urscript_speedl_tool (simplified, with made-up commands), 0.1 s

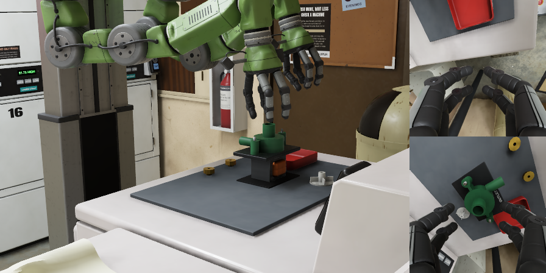R 137 218 1203, 14 99 -5, -31 9 95, 72, tips 18 -44 147, 18 44 147, -18 45 146, -18 -44 147. L 270 189 1471, 26 95 -16, -50 27 82, 16, tips 18 16 147, 18 -16 147, -18 -16 147, -18 16 147. Base. Camera 378, 0 22 98, 100 2 0

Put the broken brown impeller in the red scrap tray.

right: speedl(in_tool([0.000, 0.000, 0.000, 0.00, 0.00, 0.00]), a=5)
right: rq_move(109)
right: set_thumb([0.000, 0.000, 0.000])
right: set_index([0.000, 0.000, 0.000])
right: set_middle([0.000, 0.000, 0.000])
right: set_ring([0.000, 0.000, 0.000])
left: speedl(in_tool([0.002, 0.003, -0.003, 0.00, 0.00, 0.00]), a=5)
left: rq_move(222)
left: set_thumb([0.000, 0.000, 0.000])
left: set_index([0.000, 0.000, 0.000])
left: set_middle([0.000, 0.000, 0.000])
left: set_ring([0.000, 0.000, 0.000])
set_base([0.000, 0.000, 0.00])
